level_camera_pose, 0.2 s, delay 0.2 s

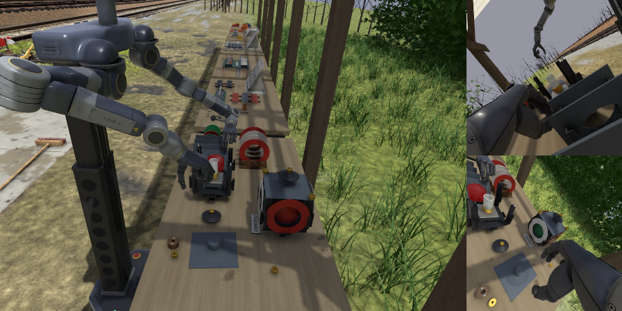R -98 540 785, 0 100 -1, 88 0 48, 58, tips 15 10 124, 24 83 125, 6 83 125, -10 40 66, -21 39 59. L -12 715 1360, -8 83 -56, 2 56 83, 19, tips 15 -30 125, 24 -64 126, 7 -64 125, -10 -41 66, -21 -39 59. Base. Camera 841, 2 48 87, 100 -5 0
R475635446500600499588500548058t500500500i500500500m500500500r500500500l500500500 L497679590492583444502556583019t500500500i500500500m500500500r500500500l500500500 B500500500

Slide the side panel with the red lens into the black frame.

R476635446500600499588500548057 L497682587492583444503556583019r500500499
